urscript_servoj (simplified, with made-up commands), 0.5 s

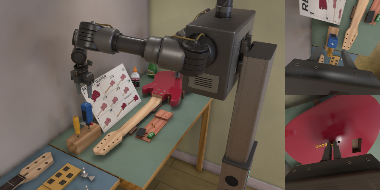R joints 75 57 -119 66 -47 8 15, 469 -581 93, 0 0 -100, -100 1 0, 8. L joints 98 15 -119 67 -68 17 52, 635 209 286, 0 0 -100, -100 2 0, 60. Torso joints 939. Base. Camera -228 1084 951, 45 -75 -49, -86 -51 -1
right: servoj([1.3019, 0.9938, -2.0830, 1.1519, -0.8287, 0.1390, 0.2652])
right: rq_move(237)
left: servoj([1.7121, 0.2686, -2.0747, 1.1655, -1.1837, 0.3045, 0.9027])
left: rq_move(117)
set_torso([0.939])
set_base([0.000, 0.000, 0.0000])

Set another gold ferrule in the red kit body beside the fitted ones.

right: servoj([1.2917, 0.9898, -2.0819, 1.1435, -0.8202, 0.1398, 0.2641])
right: rq_move(214)
set_base([0.000, 0.000, 0.0001])
